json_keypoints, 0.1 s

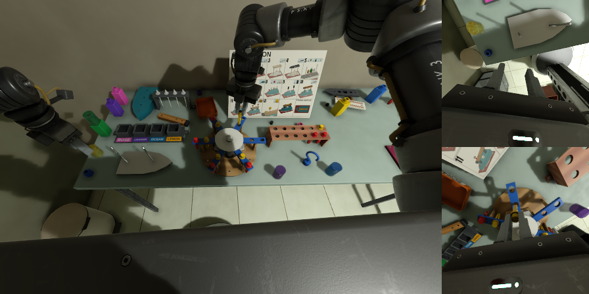R 573 -114 988, -1 0 -100, -54 -84 0, 14. L 409 400 1033, 0 0 -100, -48 -87 0, 44. Base. Camera 120 -5 1447, 54 -4 -84, -7 -100 0
{"right": {"points": [574.2, -114.4, 1108.2, 582.6, -99.7, 988.1, 564.1, -128.7, 988.2]}, "left": {"points": [408.5, 399.2, 1153.2, 393.3, 371.6, 1033.1, 424.3, 427.6, 1033.3]}, "base": [0.0, 0.0, 0.000]}

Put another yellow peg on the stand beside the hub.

{"right": {"points": [573.7, -115.2, 1102.5, 581.1, -103.0, 982.5, 565.7, -127.1, 982.5]}, "left": {"points": [408.3, 399.4, 1153.2, 393.2, 371.8, 1033.1, 424.2, 427.7, 1033.3]}}
